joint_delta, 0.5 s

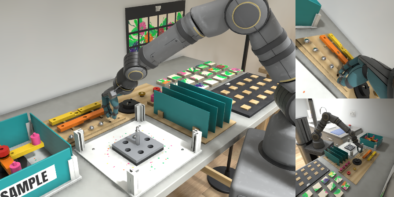R joints -21 30 -15 98 -30 22 56, 583 46 37, 0 0 -100, 94 -35 0, 9, tips 12 27 105, 20 48 106, 5 50 106. Torso joints 525. Base. Camera 133 714 478, 39 -81 -43, -90 -43 0

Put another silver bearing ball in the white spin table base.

R317330404714360516688491t500507498i499496499m500496498 B500500500
